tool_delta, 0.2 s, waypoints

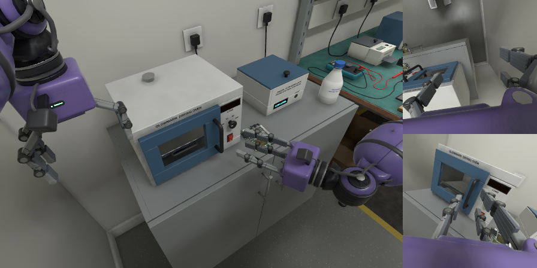R 89 449 401, -83 4 56, 55 -16 82, 40. L -228 297 274, 0 100 0, -86 0 -51, 128. Camera 591, -6 69 72, 100 8 0

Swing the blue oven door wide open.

R490489522483503516500 L500500500
